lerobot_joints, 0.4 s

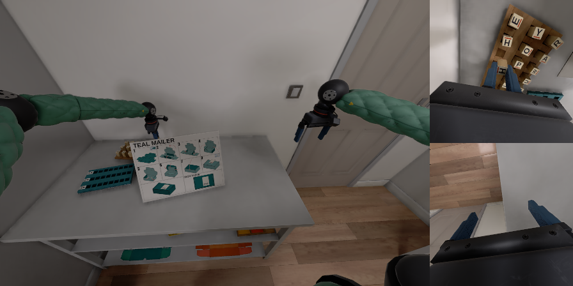R joints 59 82 -52 120 -90 98 -144, 600 -517 1082, 0 0 -100, 0 100 0, 110. L joints 98 30 -123 70 -72 65 -58, 964 256 894, 0 0 -100, -100 3 0, 19. Torso joints 707. Base. Camera 148 -17 1477, 77 -11 -63, -15 -99 0
{"right_j1.pos": 59.0, "right_j2.pos": 82.4, "right_j3.pos": -51.9, "right_j4.pos": 119.8, "right_j5.pos": -90.1, "right_j6.pos": 98.0, "right_j7.pos": -144.0, "right_grip.pos": 100, "left_j1.pos": 98.2, "left_j2.pos": 29.8, "left_j3.pos": -123.5, "left_j4.pos": 69.7, "left_j5.pos": -72.2, "left_j6.pos": 65.0, "left_j7.pos": -58.0, "left_grip.pos": 17, "t1.pos": 707.2, "forward.pos": 0.0, "left.pos": 0.0, "turn_left.pos": 0.0}

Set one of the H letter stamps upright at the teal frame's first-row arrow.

{"right_j1.pos": 58.9, "right_j2.pos": 82.4, "right_j3.pos": -51.9, "right_j4.pos": 119.7, "right_j5.pos": -90.1, "right_j6.pos": 98.0, "right_j7.pos": -144.0, "right_grip.pos": 100, "left_j1.pos": 100.9, "left_j2.pos": 33.0, "left_j3.pos": -125.2, "left_j4.pos": 73.4, "left_j5.pos": -71.8, "left_j6.pos": 64.8, "left_j7.pos": -40.3, "left_grip.pos": 8, "t1.pos": 707.4, "forward.pos": 0.0, "left.pos": -0.1, "turn_left.pos": 0.0}
